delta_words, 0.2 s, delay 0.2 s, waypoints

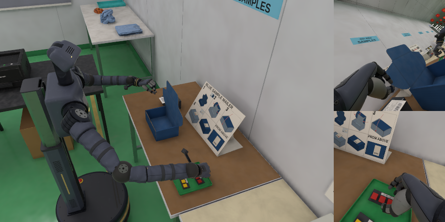R 167 1090 877, -17 91 39, 92 0 39, 28, tips 15 17 125, 15 77 125, 6 43 74, -10 40 66, -22 39 60. L -89 970 1493, 72 56 -41, -48 83 28, 0, tips 15 -37 124, 16 -56 125, 6 -43 74, -10 -40 66, -22 -39 60. Base. Camera 1131, 0 61 79, 100 0 0

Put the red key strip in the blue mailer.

R down 11 near 1 tipaway 0 open 1t500500500i500500500m500500500r500500500l501500500 L left 1 near 1 tipaway 0t500500500i500501499m500500501r500500500l500500499 B500500500
